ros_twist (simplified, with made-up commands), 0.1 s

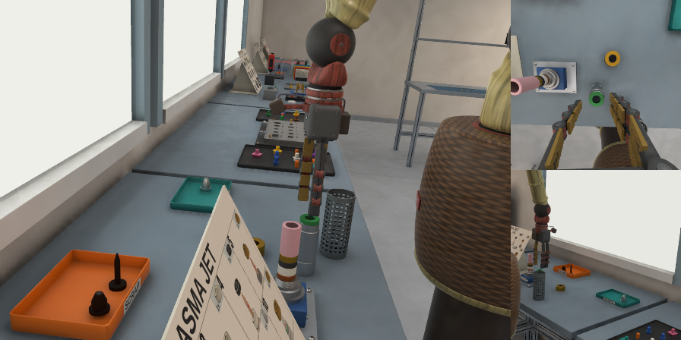R 419 237 157, -1 0 -100, 24 -97 -1, 59. Camera 349 1022 460, 21 -92 -31, -97 -25 8

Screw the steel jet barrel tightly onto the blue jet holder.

twist: {linear: {x: 0.000, y: 0.000, z: -0.021}, angular: {x: 0.00, y: -0.02, z: -0.04}}
gripper: {position: 0.059}
